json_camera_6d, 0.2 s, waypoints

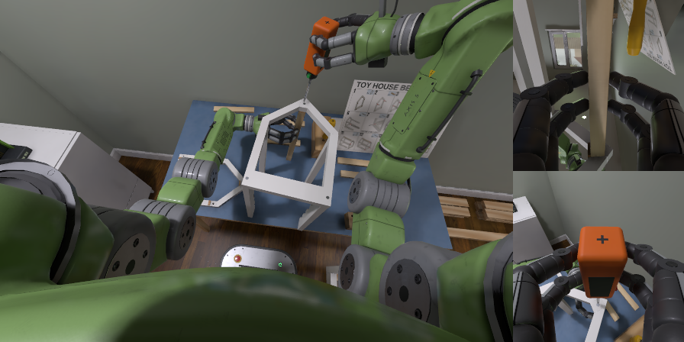R 146 -285 456, -67 -33 66, 65 -70 30, 34, tips 19 -22 144, 18 28 147, -18 27 146, -18 -24 143. L 138 -150 740, 99 14 -7, 16 -89 42, 18, tips 19 17 145, 18 -18 147, -18 -17 147, -18 17 146. Base. Camera 812, 0 -44 -90
{"right": {"position": [0.146, -0.285, 0.456], "rotation": [-0.361, -0.632, -0.686, 0.648, -0.699, 0.303], "gripper": 0.034, "thumb": [0.019, -0.022, 0.144], "index": [0.018, 0.028, 0.147], "middle": [-0.018, 0.027, 0.146], "ring": [-0.018, -0.024, 0.143]}, "left": {"position": [0.138, -0.150, 0.740], "rotation": [0.000, 0.423, 0.906, 0.158, -0.894, 0.418], "gripper": 0.018, "thumb": [0.019, 0.017, 0.145], "index": [0.018, -0.018, 0.147], "middle": [-0.018, -0.017, 0.147], "ring": [-0.018, 0.017, 0.146]}, "base": [0.000, 0.000, 0.000]}

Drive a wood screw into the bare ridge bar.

{"right": {"position": [0.146, -0.289, 0.444], "rotation": [-0.360, -0.630, -0.688, 0.651, -0.698, 0.299], "gripper": 0.019, "thumb": [0.019, 0.014, 0.124], "index": [0.018, -0.028, 0.108], "middle": [-0.018, -0.028, 0.109], "ring": [-0.018, 0.026, 0.113]}, "left": {"position": [0.138, -0.147, 0.742], "rotation": [-0.006, 0.422, 0.907, 0.156, -0.895, 0.417], "gripper": 0.019, "thumb": [0.019, 0.019, 0.145], "index": [0.018, -0.018, 0.146], "middle": [-0.018, -0.017, 0.146], "ring": [-0.018, 0.018, 0.145]}, "base": [0.000, 0.000, 0.000]}
